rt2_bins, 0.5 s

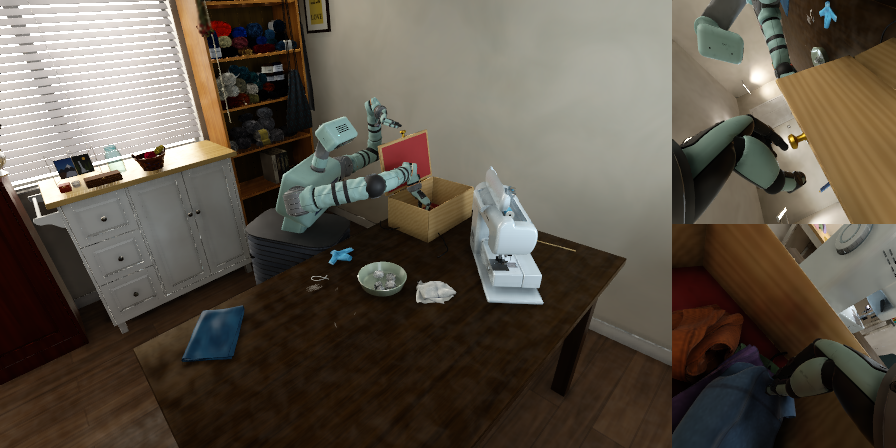R 567 120 77, -15 7 -99, 89 -42 -17, 0, tips 16 30 107, 17 43 106, 3 40 107. L 404 336 413, 93 -8 -37, 4 99 -11, 22, tips 13 -15 104, 13 -63 105, 5 -37 62. Base. Camera 852 -1369 845, -38 80 -47, 92 39 -8

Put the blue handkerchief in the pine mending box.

0 142 121 119 118 107 126 255 128 128 128 128 128 128 128 128 128 128 128 128 128 128 128 185 128 128 128 128 128 128 128 128 128 128 128 128
